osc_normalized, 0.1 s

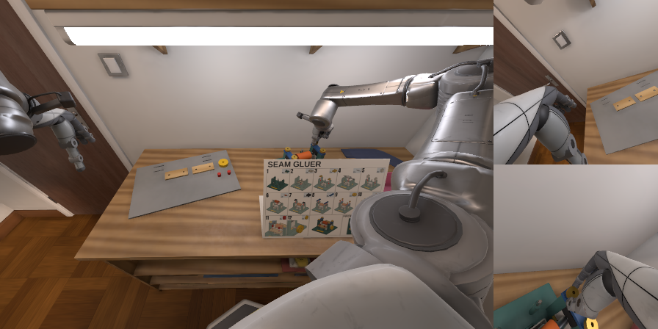R 534 -667 150, 5 -3 -100, 29 -95 4, 9, tips 16 34 134, 17 68 135, 7 48 68, -11 47 60. L 635 150 361, 0 0 -100, -100 0 0, 104, tips 9 10 133, 25 -112 135, 6 -113 135, -11 -113 131. Base. Head -30 44. Camera 126 -43 649, 62 -36 -70, -50 -86 0

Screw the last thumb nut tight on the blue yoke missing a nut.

[0.000, 0.000, 0.000, -0.007, -0.001, -0.088, 1.00, 0.000, -0.006, 0.000, 0.000, 0.000, 0.000, 0.000, 0.000, 0.000, 0.000, 0.000, 0.000, 0.000, 0.000, 0.000, 0.000, 0.000, 0.000, -1.00, 0.000, 0.000, 0.000, 0.000, 0.000, 0.000, 0.000, 0.000, 0.000, 0.000, 0.000, 0.000, 0.000, 0.000, 0.000, 0.000, 0.000]
